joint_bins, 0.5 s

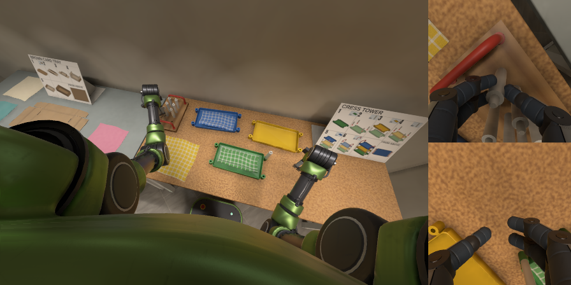R joints 20 -7 124 -9 -78 -167, 437 -370 123, 1 0 -100, -82 57 0, 20, tips 0 -19 145, 12 18 146, -12 18 146. L joints 25 27 76 -12 -69 -160, 612 490 91, -6 -5 -100, 71 69 -8, 8, tips 0 12 144, 12 -12 146, -12 -14 147. Torso joints 709. Base. Camera 96 15 845, 45 10 -89, 22 -97 0

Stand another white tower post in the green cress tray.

128 128 128 128 128 128 40 128 128 128 128 128 128 128 128 128 128 129 134 128 121 127 0 128 128 128 128 128 128 128 128 128 128 128 128 128
